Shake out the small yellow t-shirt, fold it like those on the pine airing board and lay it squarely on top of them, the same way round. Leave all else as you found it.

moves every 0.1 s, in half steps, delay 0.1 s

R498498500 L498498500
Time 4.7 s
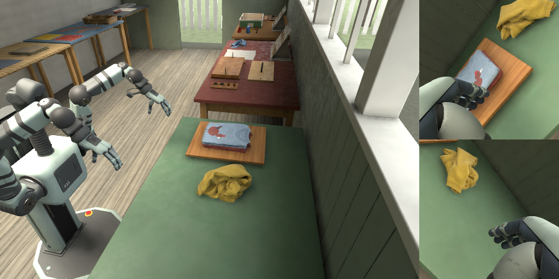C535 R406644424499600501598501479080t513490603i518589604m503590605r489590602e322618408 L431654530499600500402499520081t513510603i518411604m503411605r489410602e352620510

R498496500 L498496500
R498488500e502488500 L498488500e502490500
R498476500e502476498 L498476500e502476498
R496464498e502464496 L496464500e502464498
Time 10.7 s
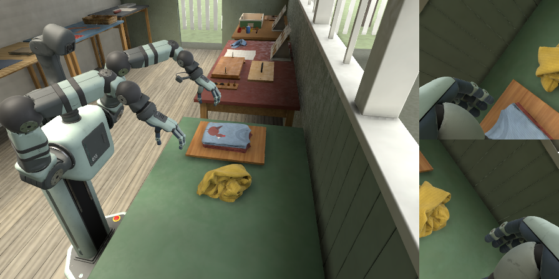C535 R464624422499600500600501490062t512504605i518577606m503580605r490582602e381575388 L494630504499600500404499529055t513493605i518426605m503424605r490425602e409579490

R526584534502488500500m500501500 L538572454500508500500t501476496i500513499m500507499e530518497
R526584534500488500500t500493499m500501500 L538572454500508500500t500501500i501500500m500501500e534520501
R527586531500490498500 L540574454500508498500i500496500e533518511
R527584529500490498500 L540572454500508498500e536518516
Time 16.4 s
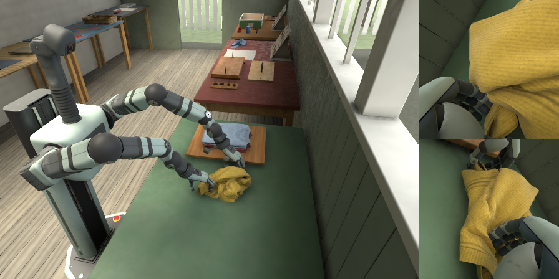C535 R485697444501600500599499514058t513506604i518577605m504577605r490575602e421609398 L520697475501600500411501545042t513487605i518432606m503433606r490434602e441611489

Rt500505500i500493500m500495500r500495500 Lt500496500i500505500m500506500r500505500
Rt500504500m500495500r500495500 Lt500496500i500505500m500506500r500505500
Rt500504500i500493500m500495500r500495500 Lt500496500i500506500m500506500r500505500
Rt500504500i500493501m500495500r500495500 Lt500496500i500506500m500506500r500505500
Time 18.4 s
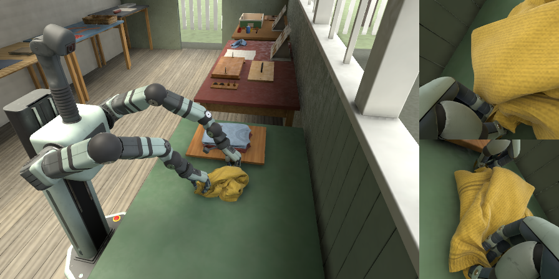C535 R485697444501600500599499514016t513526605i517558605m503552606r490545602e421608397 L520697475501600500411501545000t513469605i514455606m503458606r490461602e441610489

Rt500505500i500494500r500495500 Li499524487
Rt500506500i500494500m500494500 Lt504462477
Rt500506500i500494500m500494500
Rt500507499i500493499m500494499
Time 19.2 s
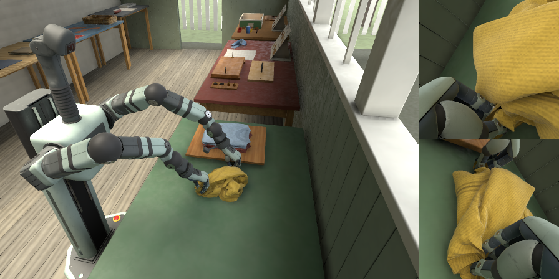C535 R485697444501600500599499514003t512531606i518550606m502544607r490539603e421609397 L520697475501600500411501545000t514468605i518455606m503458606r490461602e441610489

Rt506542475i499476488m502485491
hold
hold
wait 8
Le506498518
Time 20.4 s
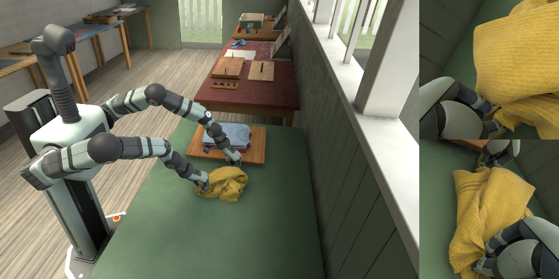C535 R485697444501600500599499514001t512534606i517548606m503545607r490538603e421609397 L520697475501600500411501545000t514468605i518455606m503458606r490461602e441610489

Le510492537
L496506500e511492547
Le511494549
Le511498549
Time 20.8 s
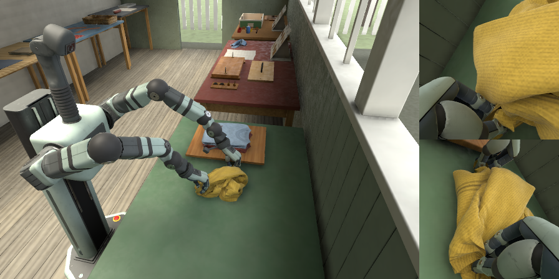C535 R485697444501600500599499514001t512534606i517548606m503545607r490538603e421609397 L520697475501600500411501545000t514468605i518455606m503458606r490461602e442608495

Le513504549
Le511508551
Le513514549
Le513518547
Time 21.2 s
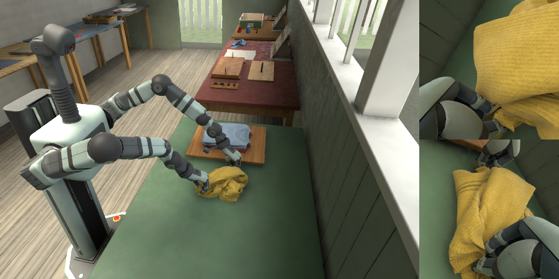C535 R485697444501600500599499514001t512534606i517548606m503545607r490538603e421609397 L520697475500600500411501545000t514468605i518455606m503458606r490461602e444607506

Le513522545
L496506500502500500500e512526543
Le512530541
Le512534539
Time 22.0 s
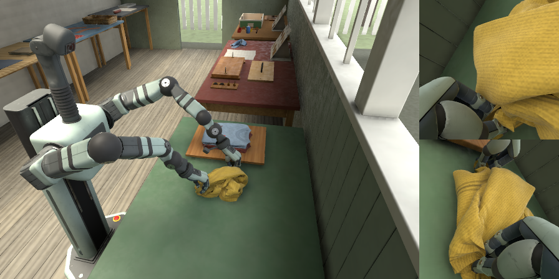C535 R485697444501600500599499514001t512534606i517548606m503546607r490538603e421608397 L520697475501600500411501545000t514468605i518455606m503458606r490461602e448617524

R492464497500502502500 L492462497
R491446495500504500500 L490444497
R491436493 L488434497
R491432491500504500500 L485430495
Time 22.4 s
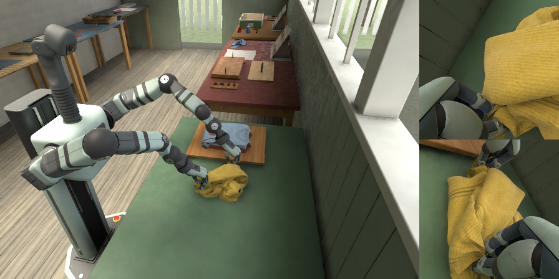C535 R484689443500600500599500512001t512534606i517548606m503546607r490538603e419604397 L519689475500600500411500545000t514468605i518455606m503458606r490461602e446614527

R491432487500504498500 L483428494500500498500
R488430483500504496500 L481426494498498496500
R488426479501504494500e470470479 L479422492497498494500
R486424477501504492500e467470473 L475418490497498492500
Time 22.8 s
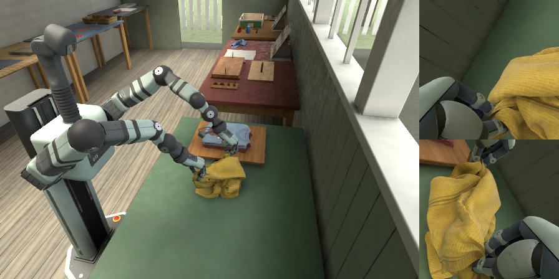C535 R482674440502600500600498510001t512534606i517548606m503546607r490538603e412596395 L516673474502600499410502544000t514468605i518455606m503458606r490461602e442606528

R485422469499506490500e461470474 L471416489497496492500
R484422463499506490500e457470472 L469416489497496492500
R484422457501504492500 L467418489497498492500
R483424451501504492500t506540476 L465420488495498492500
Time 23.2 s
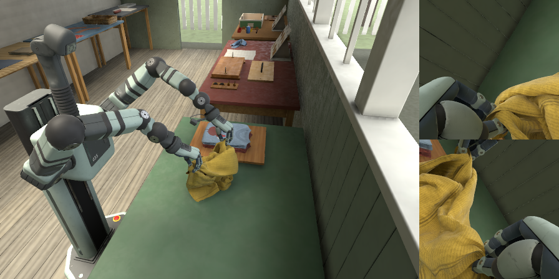C535 R480657433509600500599491506001t512534606i517548606m503546607r490538603e403589389 L510655472508600497410509542000t514468605i518455606m503458606r490461602e435597531

R483426447501506490500 L462422486495496492500
R480430446499506492500 L460424486497496492500e470472505
R480434442499504492500 L458428486497498492500
R482440442501504492500 L458434486497498492500
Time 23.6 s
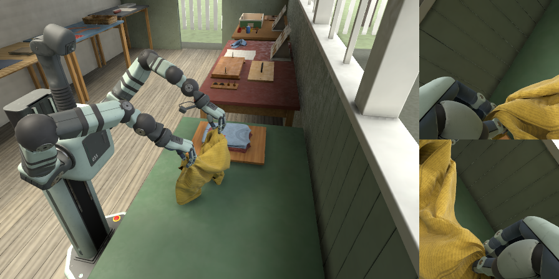C535 R476642422516599500599484502001t512534605i517548606m503546607r490538603e392584381 L502639469514599494410516540000t514468605i518455606m503458606r490461602e428589532

R482446442501504492500 L458440486497498492500e476482502
R482452442499504492500 L458446486497498492500e480486502
R484456443499504492500 L461452488497498494500
R485460447499504494500 L465458490497498494500
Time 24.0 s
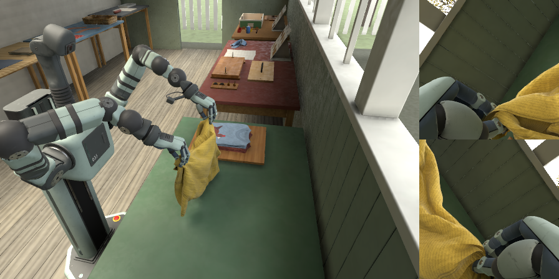C535 R473630409522598499598478499001t512534605i517548606m503546607r490538603e381583373 L494626466520598492410522538000t514468605i518455606m503458606r490461602e422585534

R485466451501504494500 L467464489498498496500
R488472457 L471470491498498496500
R491480467500502496500 L477476492
R494490482 L487486495500500498500
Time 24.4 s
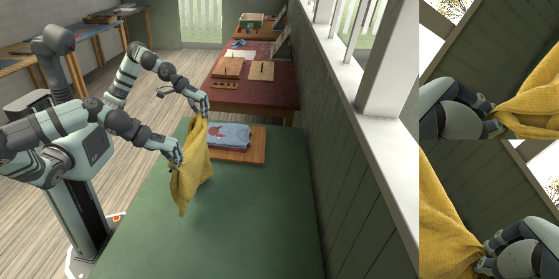C535 R471624398525597500597475497001t512534605i517548606m503546607r490538603e374584367 L487619463524597491410525536000t514468605i518455606m503458606r490461602e417581533

hold
L498500502
hold
hold
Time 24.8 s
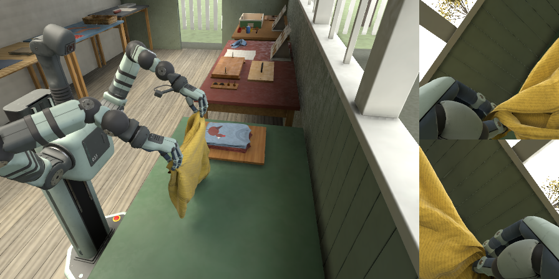C535 R470623397526597499597474497001t512534605i517548606m503546607r490538603e373585366 L487618463524597491410526536000t514468605i518455606m503458606r490461602e416580533

hold
R496498502 L496498502
hold
R496498502
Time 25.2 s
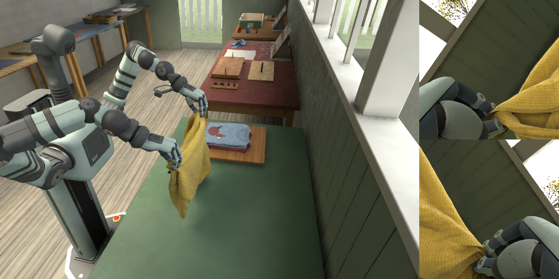C535 R470623397526597499597474497001t512534605i517548606m503546607r490538603e373585366 L486618463524597491410526536000t514468605i518455606m503458606r490461602e416580533

hold
hold
hold
hold
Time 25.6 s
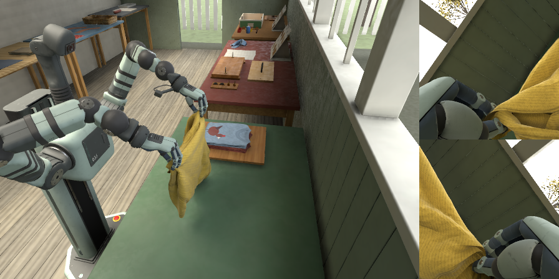C535 R470623397526597499597474497001t512534605i517548606m503546607r490538603e373585366 L486618463524597491410526536000t514468605i518455606m503458606r490461602e416580533

hold
hold
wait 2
R498494502 L498494502
R498482502e506488497 L498484502e504486500
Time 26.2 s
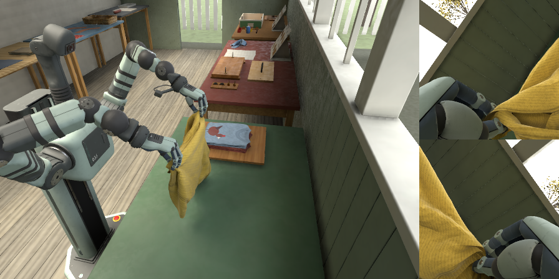C535 R470623397526597499597474497001t512534605i517548606m503546607r490538603e373585366 L486618463524597491410526536000t514468605i518455606m503458606r490461602e416580533

R496470502e506474495 L496470502e504472500
R496460500e504462498 L496460502e502462500
R498452500e502458502 L496452500e500458498
R498446502e501454506 L498446500e500456496
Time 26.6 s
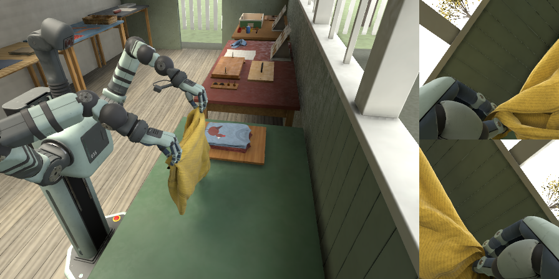C535 R470617397526597499597474497001t512534605i517548606m503546607r490538603e373580366 L486612463524597491410526536000t514468605i518455606m503458606r490461602e416575533

R498452502e502456504 L498452502e502458496
R498456500e502460500 L498458502e502460498
R498458500e502460500 L498458502e502460498
R498458500e502460500 L498458500e502460498
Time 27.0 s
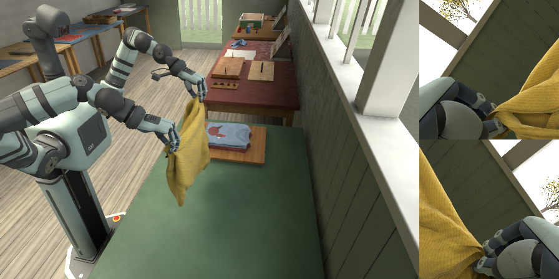C535 R470607397526597499597474497001t512534605i517548606m503546607r490538603e373570366 L486602463524597491410526536000t514468605i518455606m503458606r490461602e415565533

R498460502e504460500 L498460500e504460500
R496460502e504460500 L496460502e504460500
R496458502e502460500 L498458502e502460500
R498456500e502460502 L498456502e502460498
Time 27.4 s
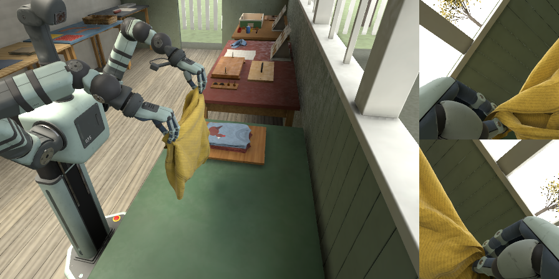C535 R470598397526597499597474497001t512534605i517548606m503546607r490538603e373561366 L486593463524597491410526536000t514468605i518455606m503458606r490461602e415556533

R498458500e502460502 L496458500e502460498
R498458502e502460502 L496458500e502460498
R498460502e504460500 L498460500e504462500
R498458500e504460500 L498460502e504460500
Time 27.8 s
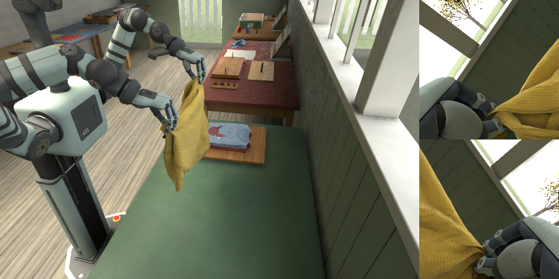C535 R470589397526597499597474497001t512534605i517548606m503546607r490538603e373552366 L486584463524597491410526536000t514468605i518455606m503458606r490461602e415548533

R496458500e502460500 L498458502e502460500
R496460502e502460500 L498458502e502460500
R496468502e504462498 L496468502e506462501
R498480500e506474495 L496482502e506474501
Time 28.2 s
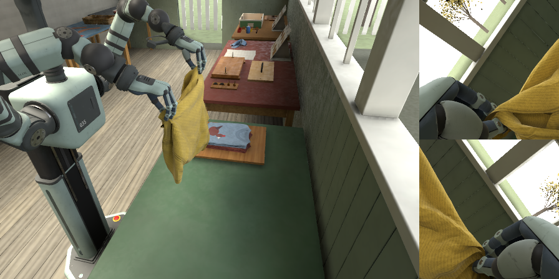C535 R470580397526597499597474497001t512534605i517548606m503546607r490538603e373543366 L487575463524597491411526537000t514468605i518455606m503458606r490461602e415539533

hold
hold
hold
hold
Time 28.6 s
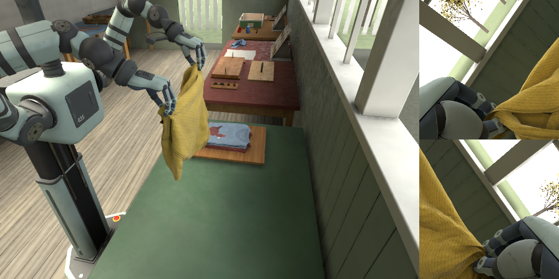C535 R470578397526597499597474497001t512534605i517548606m503546607r490538603e373540365 L487573463524597491410526536000t514468605i518455606m503458606r490461602e416535533

hold
L496496500
hold
hold
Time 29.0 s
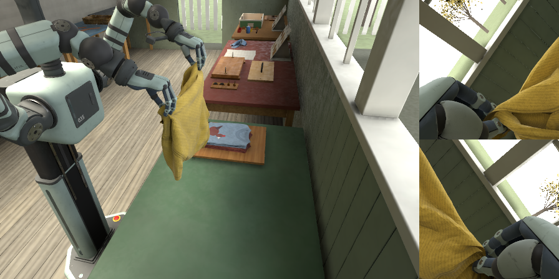C535 R470578397526597499597474497001t512534605i517548606m503546607r490538603e373540365 L486573463524597491410526536000t514468605i518455606m503458606r490461602e416535533

hold
hold
hold
R496498502
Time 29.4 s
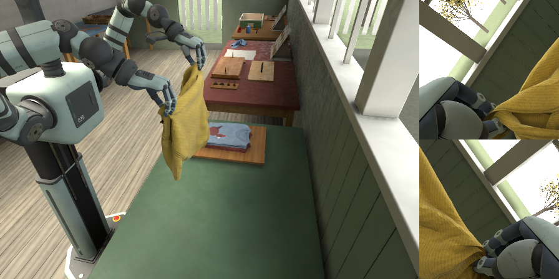C535 R470578397526597499597474497001t512534605i517548606m503546607r490538603e373540366 L487573463524597491410526536000t514468605i518455606m503458606r490461602e416535533

hold
hold
hold
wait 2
R520460496496500484500 L520460498496500484500
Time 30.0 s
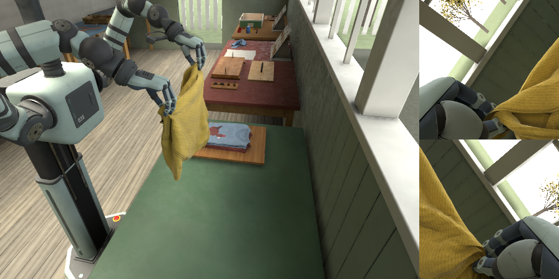C535 R470578397526597499597474497001t512534605i517548606m503546607r490538603e373540366 L487573463524597491410526536000t514468605i518455606m503458606r490461602e416535533

R538428494495500472500 L538428494493500473500
R526444495496500478500 L526444495496500478500
R496498500500500496500i499477489 L496498500500500496500
R439608512507500531500 L437606512505500532500
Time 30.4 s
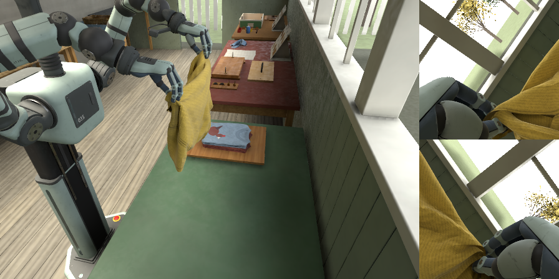C535 R476568396538592497592462498001t512534605i517548606m503547607r490538603e373539367 L492563462536592488415538536000t514467605i518455606m503458606r490462602e415534532

R392692523512500559500 L392692523512500559500
R415644519509500545500 L416644521509500545500e526526521
R476532504501500512500 L477532508503500512500
R557396490493500471500 L555394490493500471500
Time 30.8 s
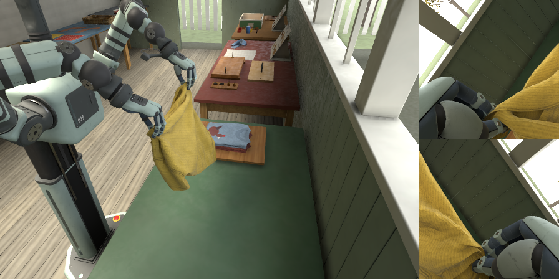C535 R460596400511599503599489496001t512534606i518548606m503546607r490538603e372543362 L476591465508599494408510537000t515467605i518455606m503459606r490462602e418538537

R605306481488500441500e509474533 L604306477488500441500
R575348484491500455500 L577350484491500455500
R516460494497500488500 L518460498499500488500
R445600512505500530500 L445602512505500530500
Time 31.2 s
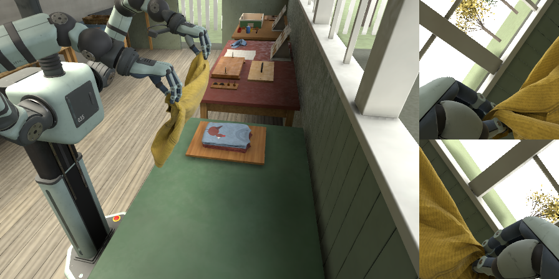C535 R475569396538593497593462498001t512534605i518548606m503547607r490538603e373539367 L492563462536593488414538536000t515467605i518454606m503458606r490462602e415534532

R394690523512500557500 L392692525510500557500e528530535
R415644519510500543500 L414644523508500543500e527526523
R477532506503500512500 L477532508503500512500
R555394490493500471500 L555394486495500470500
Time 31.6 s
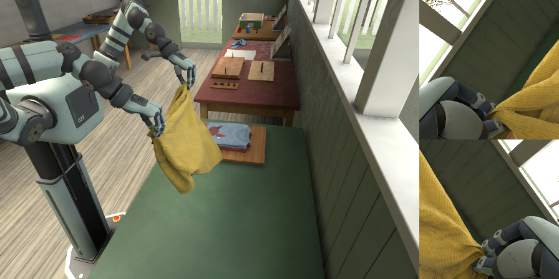C535 R460596400511599503599489496001t512534605i518548606m503546607r490538603e373543362 L476591465509599493408511537000t515467605i518455606m503459606r490462602e418538537

R602306479488500441500 L604306475488500441500
R575348484491500453500 L575350484491500455500
R518458496497500486500 L516460500497500488500
R445602514505500530500e504518479 L445602514505500530500
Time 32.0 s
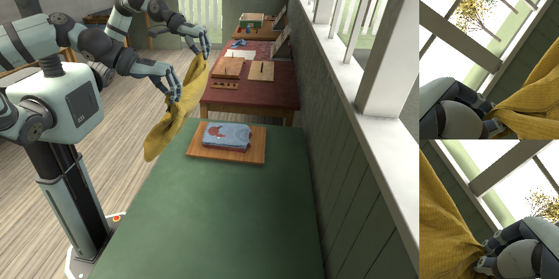C535 R475568396538592497592462498001t512534605i518548606m503547607r490538603e372539367 L492563462536593488414538536000t515467604i518454606m503459606r490462602e415534532

R394692525512500559500e506534463 L394692525512500557500
R415644517509500545500 L416644521511500545500
R468546505 L469544509504500516500
R514470497499500494500 L514470497499500494500
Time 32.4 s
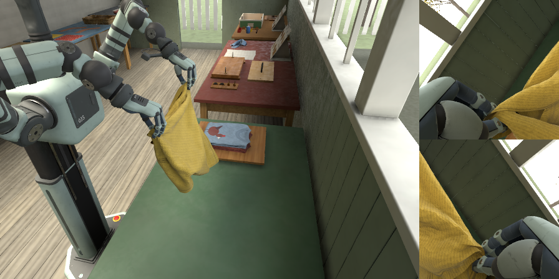C535 R460597400510599502599490497000t512534605i518548606m503546607r490538603e373544362 L476591465508599494408510537000t515467604i518454606m503459606r490462602e418538537

R540434494496500482500 L539436492496500482500
R545432491496500478500 L545434491496500478500
R539448492496500478500 L540448494496500478500e505500489
R524472496497500486500 L524470496497500486500
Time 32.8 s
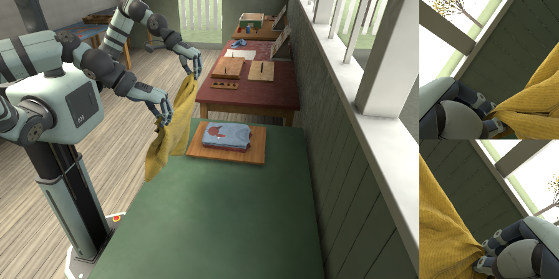C535 R468585398522598500598478497000t512534605i518548606m503547607r490538603e373542364 L484580463520598492409522537000t515467604i518454606m503459606r490462602e417537535

R506490499
R498496502500500498500
hold
hold
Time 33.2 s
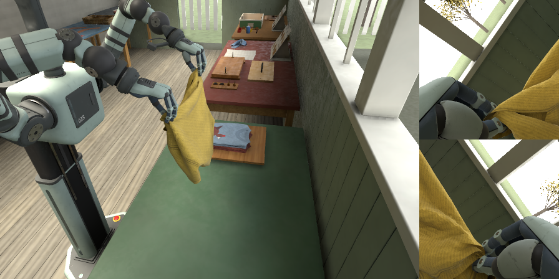C535 R470583397526597499597474497000t512534605i518548606m503547607r490538603e374541364 L487578463524597491410526536000t515467604i518454606m503459606r490462602e417537534

hold
hold
hold
hold
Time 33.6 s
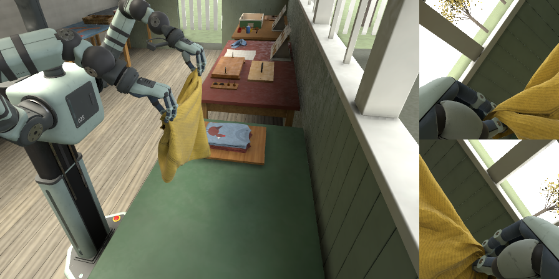C535 R470583397526597499597474497000t512535605i518549606m503547607r490538603e374541364 L486578463524597490410526536000t515467604i518454606m503459606r490462602e417537534

hold
hold
hold
R499514510 L499514510
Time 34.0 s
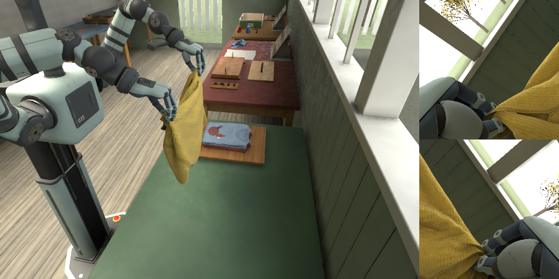C535 R470583397526597499597474497000t512535605i518549606m503547608r490538603e374541364 L486578463524597490410526536000t515467604i518454606m503459606r490462602e417537534

R502530520500500502500 L502530520
R503538526 L503538526500500502500
R503538526500500502500 L503540528500500504500
R502542524 L501544526
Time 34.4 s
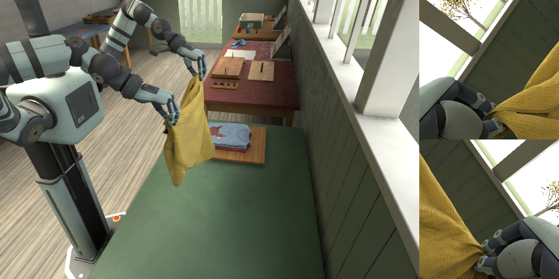C535 R471589401525597499597475497000t512535605i518549606m503547608r490538603e376541365 L487585467523597491410525536000t515467604i518454606m503459606r490462602e419539538

R500546522500500502500 L500548522502500502500
R500550520500500504500 L500550518502500504500
R502552518500500504500 L500552518
R501554514500500504500e534514503 L500556516500500504500
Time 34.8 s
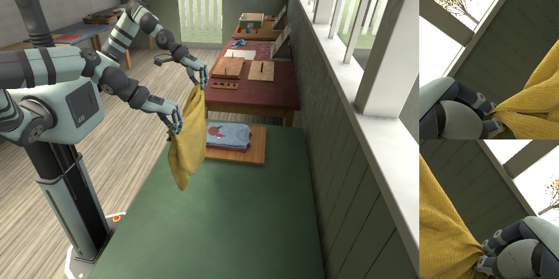C535 R472600406522597500597478497000t512535605i518549606m503547608r490538603e381542367 L488595471521598492410522537000t515467604i518454606m503459606r490462602e421542542

R499556512e534516501 L497558514500500504500
R499556510500500504500e532516503 L497560510502500504500
R499558506500500504500e530518503 L497560506502500504500
R496558502500500504500e530520501 L496560502500500504500
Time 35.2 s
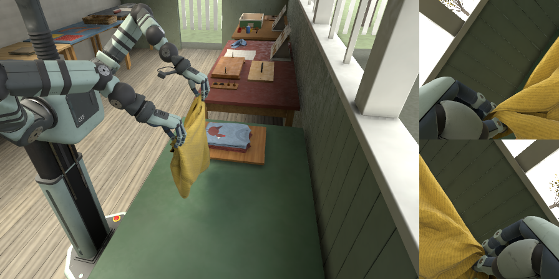C535 R472612408519598500598481497000t512535605i518549606m503547608r490538603e388545367 L488609474518598493409519537000t515467604i518454606m503459606r490462602e425547544

R496558498500502504500e528522499 L496558496500502504500
R495556490500502504500e523526494 L492558485502504504500
R494556477500502504500 L489558473502504504500
R490556461500502504500 L486558457502504504500
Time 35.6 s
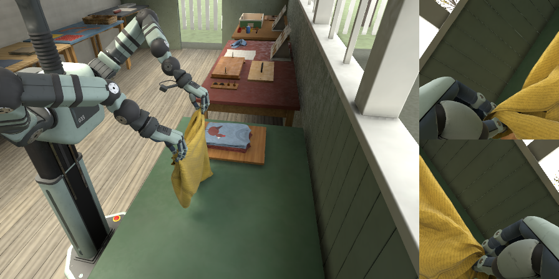C535 R472625407516599500599484496000t512535605i518549606m503547608r490538603e393550367 L487622472515599494409516539000t515467604i518454606m503459606r490462602e430551543

R485556449500502504500 L482556444503504506500
R482554438501502506500 L481554434501506506500e540522436
R483552431 L481554430500506504500e539526430
R483552429500502504500 L481554430500504504500e532528424
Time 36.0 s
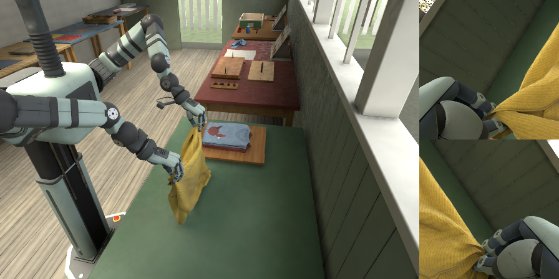C535 R469638395512599500599488494000t512535605i518549606m503547608r490538603e392557359 L484635460511599495410512542000t515467604i518454606m503459606r490462602e437554531

R483552429500502504500 L479554430502506504500e528530423
R483550433500502504500 L479554436502506504500
R484548437500502504500 L482552440500504504500
R486548441501502506500 L482550442500504504500
